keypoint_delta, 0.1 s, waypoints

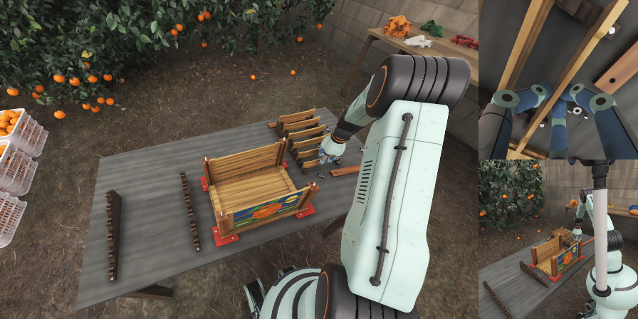R 383 671 524, -2 100 7, 32 7 -95, 7, tips 0 -15 148, 7 5 148, -9 6 147. Base. Head -18 52. Camera 721, 0 79 62, 100 0 0

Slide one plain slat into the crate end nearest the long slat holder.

R500499501502501492498499505t500510496i491494494m510493495 B500499500 E504499
